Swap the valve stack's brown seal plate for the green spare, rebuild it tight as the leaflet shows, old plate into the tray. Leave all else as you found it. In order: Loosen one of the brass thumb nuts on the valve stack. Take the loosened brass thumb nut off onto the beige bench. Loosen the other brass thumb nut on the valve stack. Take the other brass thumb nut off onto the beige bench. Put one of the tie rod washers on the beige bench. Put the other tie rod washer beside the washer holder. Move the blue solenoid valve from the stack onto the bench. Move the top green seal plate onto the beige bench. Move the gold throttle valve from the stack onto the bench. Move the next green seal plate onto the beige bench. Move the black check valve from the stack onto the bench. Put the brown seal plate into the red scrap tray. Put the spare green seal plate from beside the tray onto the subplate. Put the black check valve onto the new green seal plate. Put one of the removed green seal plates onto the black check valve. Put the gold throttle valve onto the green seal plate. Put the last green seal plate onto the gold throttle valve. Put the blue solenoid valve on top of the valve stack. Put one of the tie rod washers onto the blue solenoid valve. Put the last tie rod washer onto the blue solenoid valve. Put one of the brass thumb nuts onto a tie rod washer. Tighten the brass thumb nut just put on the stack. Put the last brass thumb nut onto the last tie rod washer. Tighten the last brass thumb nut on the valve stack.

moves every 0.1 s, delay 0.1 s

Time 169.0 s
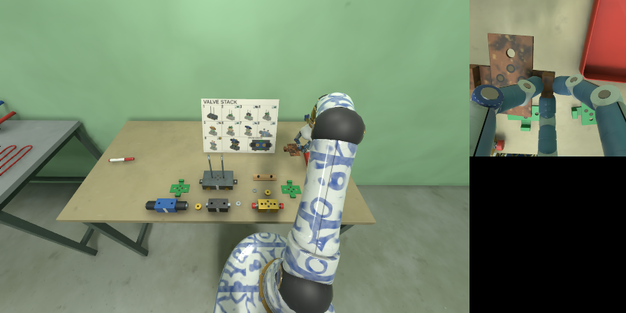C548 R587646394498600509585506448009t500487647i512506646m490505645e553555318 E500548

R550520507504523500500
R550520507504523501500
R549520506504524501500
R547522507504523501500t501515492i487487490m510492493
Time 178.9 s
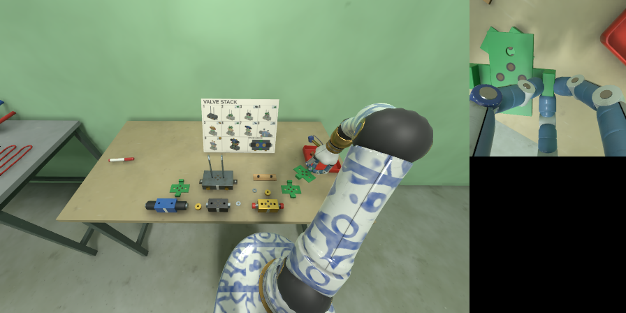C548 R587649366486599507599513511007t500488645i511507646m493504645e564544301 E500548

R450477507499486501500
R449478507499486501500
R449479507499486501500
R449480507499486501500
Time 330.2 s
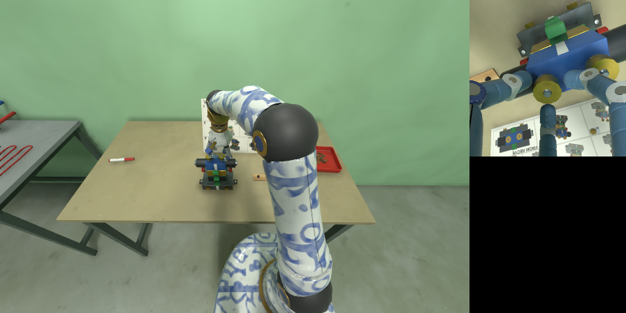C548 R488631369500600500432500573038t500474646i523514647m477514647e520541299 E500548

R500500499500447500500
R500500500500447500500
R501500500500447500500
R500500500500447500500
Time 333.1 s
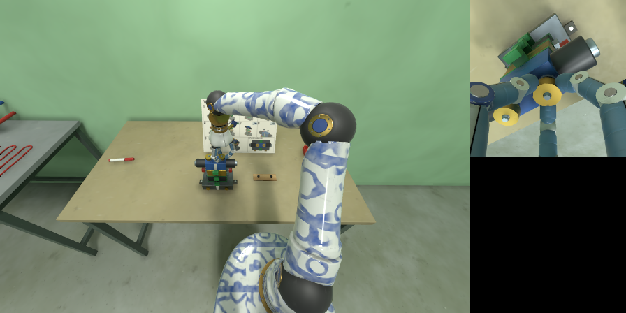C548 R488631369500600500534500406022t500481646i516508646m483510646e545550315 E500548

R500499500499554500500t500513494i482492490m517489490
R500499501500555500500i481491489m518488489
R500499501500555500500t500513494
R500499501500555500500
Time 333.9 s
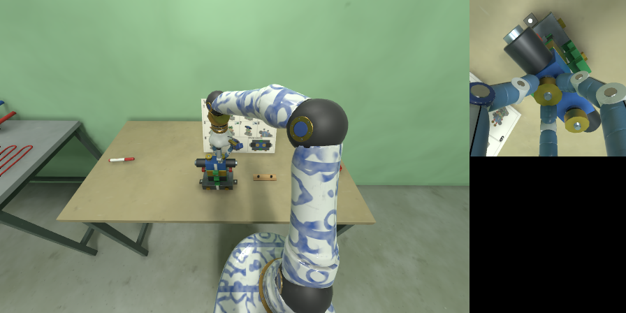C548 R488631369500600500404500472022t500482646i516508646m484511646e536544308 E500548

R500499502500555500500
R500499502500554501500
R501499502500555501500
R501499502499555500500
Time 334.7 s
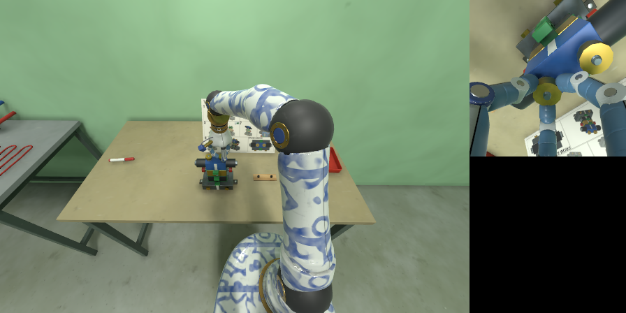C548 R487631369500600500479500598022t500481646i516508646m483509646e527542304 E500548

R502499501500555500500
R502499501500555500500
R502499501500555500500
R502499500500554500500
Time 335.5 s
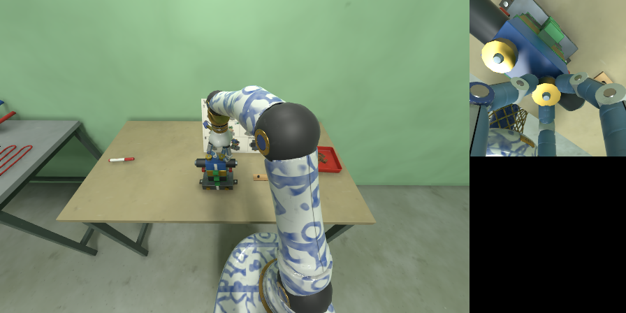C548 R488632369500600499599501514022t500481646i515508646m482509646e521541300 E500548

R501498499500543500500
R501498500500533500500
R500499500500529500500
R500499500500528500500
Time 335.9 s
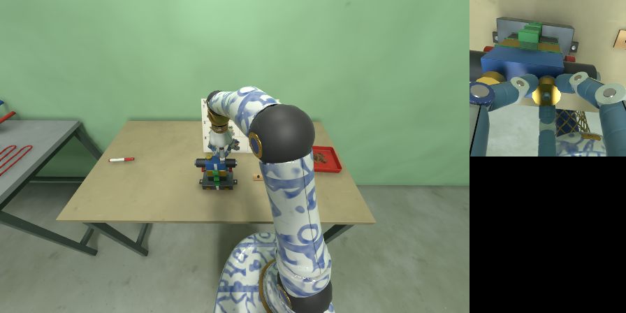C548 R488632369500600500589500455022t500481646i515508646m482509646e518541299 E500548

R500498500500528500500
R500498500500528500500
R500499500500528500500i479496489m517485489
R500499500499528500500
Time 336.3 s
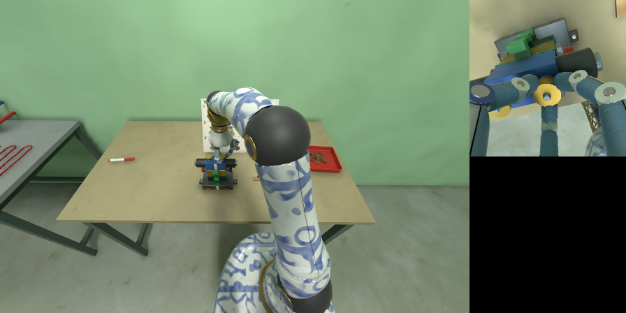C548 R488632369500600500563500423021t500482646i516506646m484512646e516541298 E500548

R500500500499526500500i477498489m515483490e477504492
R501500500500524500500e458509485
R499499500501518499500i477500490m514481490e463509486
hold
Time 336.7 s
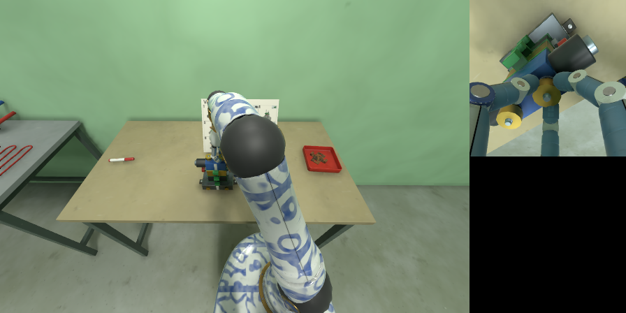C548 R488632369500600500531500405022t500482646i517506646m485513646e507543295 E500548

R500499500500502500500i475501488m513479489
hold
Ri477499488m513480489
Rt500506498i490498496m507492496
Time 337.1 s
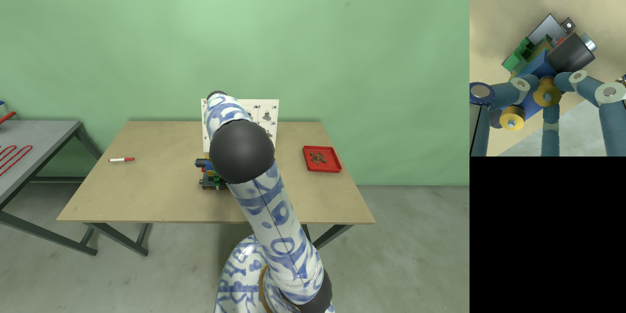C548 R488632369500600500528500404023t500481646i518506646m485514646e503544293 E500548

Rt500499500i500499500m500501500
Ri501500500m499501500
Rt500498500i501502500m498500500
Rt500498500i501502500m498500500
Rt500497500i502503500m497500500
Rt500493500i507507500m493501500
Ri505506500m493500500
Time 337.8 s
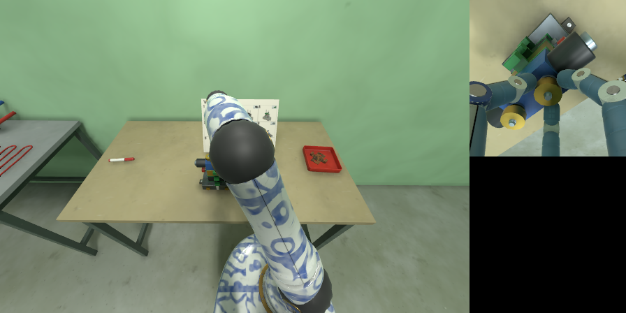C548 R488631369500600500527500404029t500478646i521508647m482515647e503544293 E500548

Rm495499500
Ri501502500
Rt500499501m499499500
hold
Rt500499500
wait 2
R500494500
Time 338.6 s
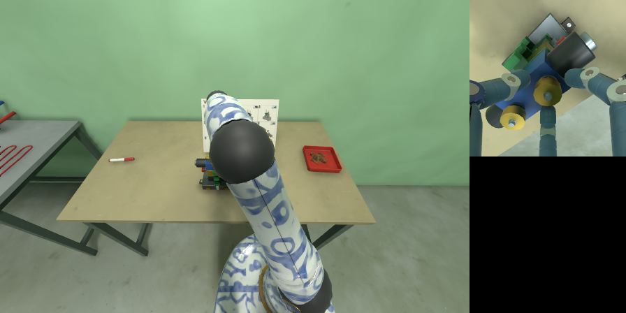C548 R488631369500600500527500404041t500472647i525514647m476514647e503544293 E500548

R500486500i500501500m499500500e498499496
R503475498500495500500t500494500i505504500m494503500
R508464495500486500500t500491500i508505500m491505500
R518459490500474500500
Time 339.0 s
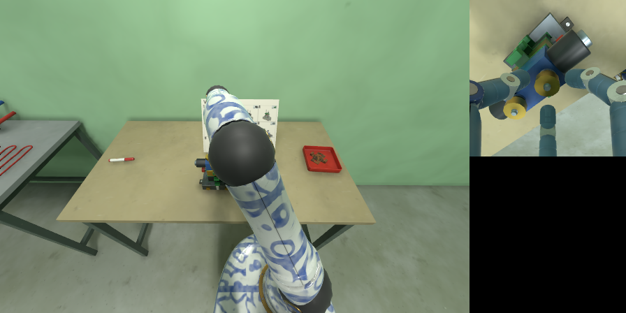C548 R488626369500600500530500405043t500470646i526515647m475515647e504543291 E500548

R529462484500465499500
R537469480500460499500
R540476478500460499500
R534487480499466499500
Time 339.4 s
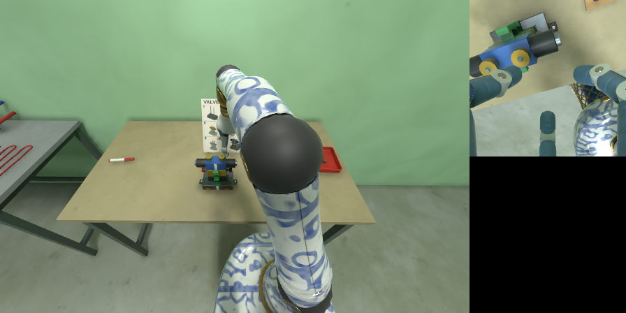C548 R499610363500600501571501429060t500463646i533519647m467519647e516535284 E500548

R524498486499476499500
R513503493499487499500
R505502497500495500500
R501501499500499500500
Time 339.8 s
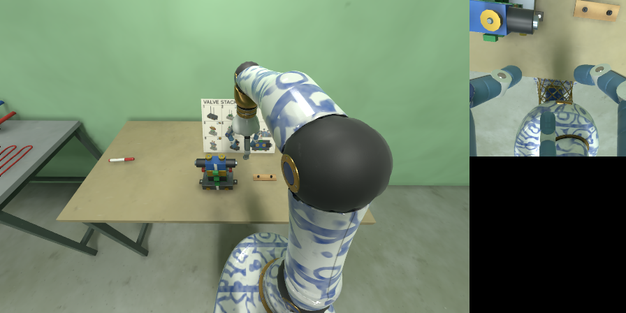C548 R510607357500600500592500460060t500462646i533519647m467519647e525532277 E500548

hold
R500500501
hold
hold
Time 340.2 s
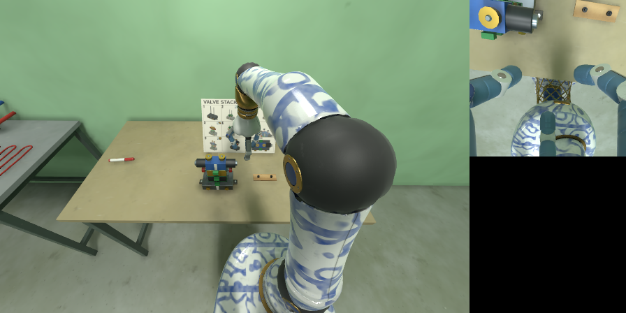C548 R510607356500600500592500461060t500462646i533519647m467519647e526532277 E500548

hold
hold
hold
hold
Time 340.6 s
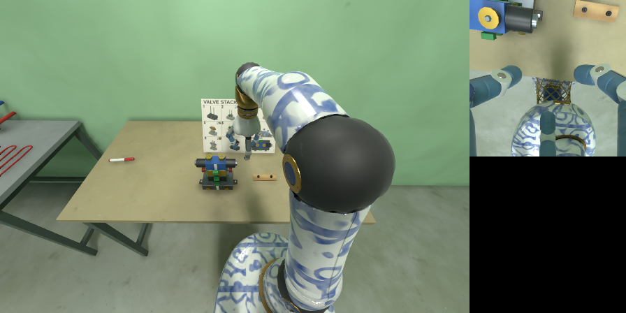C548 R510607356500600500592500461060t500462646i533519647m467519647e526532277 E500548

hold
hold
hold
hold
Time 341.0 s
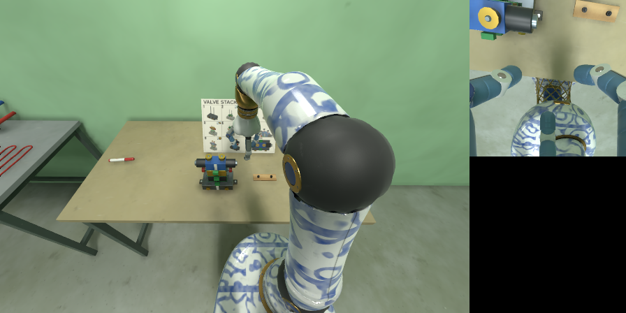C548 R510607356500600500592500461060t500462646i533519647m467519647e526532277 E500548

done
